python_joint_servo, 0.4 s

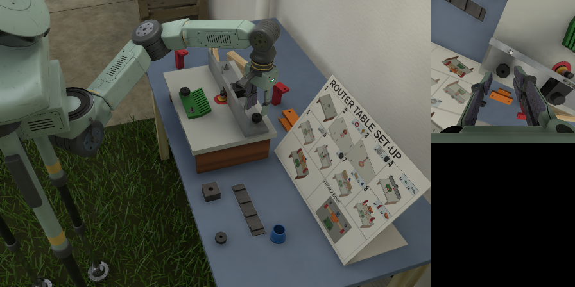R joints -46 106 77 86 74 104 109, 762 9 200, 0 0 -100, -46 89 0, 42. Torso joints 583. Base. Camera 344 -894 1030, 21 67 -71, 96 -29 1
arm.servo_j([-0.811, 1.858, 1.341, 1.508, 1.290, 1.809, 1.902])
arm.gripper.move(0.042)
torso.move(0.583)
base.move(0.000, 0.000, 0.000)

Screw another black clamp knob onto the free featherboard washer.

arm.servo_j([-0.770, 1.962, 1.277, 1.477, 1.189, 1.877, 1.716])
